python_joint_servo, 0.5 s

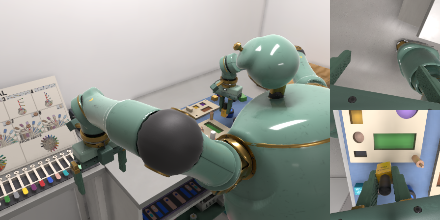R joints 116 54 -95 125 133 -109 6, 436 -216 113, 0 0 -100, 99 17 0, 23. L joints 37 139 -24 126 155 -84 33, 328 437 217, 0 0 -100, 0 -100 0, 110. Torso joints 205. Base. Camera -184 672 745, 64 -56 -52, -66 -75 0
right.servo_j([2.029, 0.945, -1.666, 2.184, 2.317, -1.900, 0.101])
right.gripper.move(0.023)
left.servo_j([0.640, 2.419, -0.415, 2.195, 2.712, -1.471, 0.575])
left.gripper.move(0.110)
torso.move(0.205)
base.move(0.000, 0.000, 0.000)

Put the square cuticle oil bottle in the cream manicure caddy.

right.servo_j([2.037, 0.690, -1.730, 2.307, 2.211, -1.730, 0.608])
right.gripper.move(0.000)
left.servo_j([0.640, 2.419, -0.415, 2.195, 2.713, -1.471, 0.575])
